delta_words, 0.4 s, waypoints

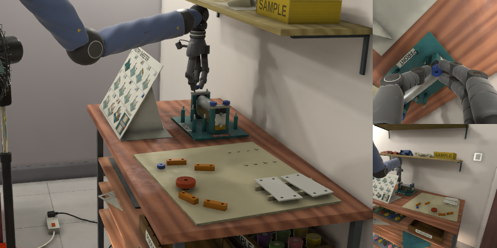R 55 551 2251, 0 100 0, 43 0 90, 13, tips 0 -18 176, 15 16 177, -15 19 178. Base. Camera 1464, 1 30 95, 100 -4 0

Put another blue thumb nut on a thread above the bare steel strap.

R left 4 down 4 away 3 close 13t500510496i500495499m500492497 B500500500
